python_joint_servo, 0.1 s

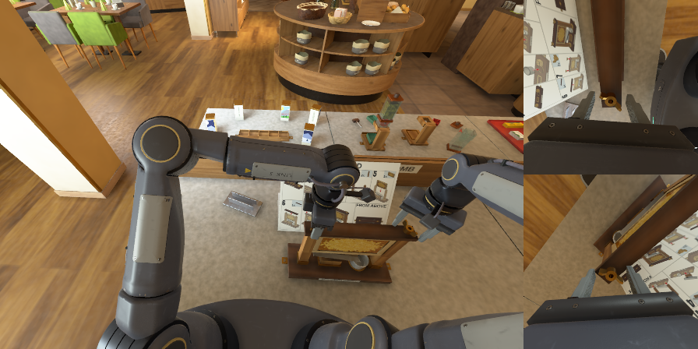R joints 25 3 4 111 -21 61 28, 345 -372 1062, 0 1 -100, 63 78 1, 57. L joints -19 55 53 90 130 -81 -11, 345 -124 1061, 0 0 -100, -99 12 0, 57. Torso joints 572. Base. Camera 51 3 1583, 66 4 -75, 6 -100 0
right.servo_j([0.428, 0.047, 0.075, 1.937, -0.372, 1.060, 0.490])
right.gripper.move(0.057)
left.servo_j([-0.326, 0.959, 0.932, 1.570, 2.263, -1.410, -0.191])
left.gripper.move(0.057)
torso.move(0.572)
base.move(0.000, 0.000, 0.000)

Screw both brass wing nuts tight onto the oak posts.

right.servo_j([0.438, 0.052, 0.084, 1.934, -0.372, 1.064, 0.026])
left.servo_j([-0.373, 0.917, 0.846, 1.573, 2.318, -1.365, 0.229])
